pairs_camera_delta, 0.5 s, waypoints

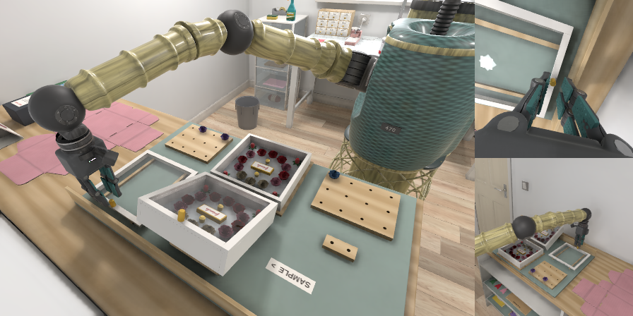R -327 85 606, 4 77 64, -54 55 -63, 24. Base. Camera 528, -4 -77 -64

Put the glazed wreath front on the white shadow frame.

position x=+2 y=+25 z=+23 rotation rx=+0.1 ry=+0.1 rz=-0.1 | base forward=+0 left=+0 turn_left=+0.0
